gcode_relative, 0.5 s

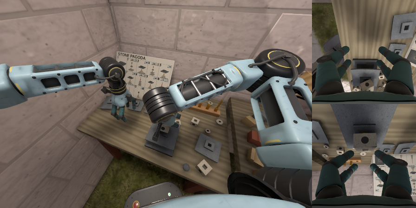R 376 -123 875, 39 -27 -88, 57 82 1, 45, tips 19 -30 131, 19 31 131, -19 23 131, -19 -24 131. L 468 48 857, -1 0 -100, 82 -57 -1, 65, tips 19 40 131, 19 -40 131, -19 -40 131, -19 40 131. Base. Camera 131 -18 1253, 66 -16 -73, -23 -97 0

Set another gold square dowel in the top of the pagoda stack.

T1 G91 G1 X59.9 Y-59.9 Z0.2 A5.0 B7.3 C0.5 S22.1
T1 M100 (thumb) 0.0 5.3 0.1
T1 M100 (index) 0.0 -1.2 2.0
T1 M100 (middle) 0.0 1.0 2.1
T1 M100 (ring) 0.0 -1.1 2.5
T2 G91 G1 X0.0 Y-0.4 Z0.0 A0.0 B0.0 C0.0 S64.2
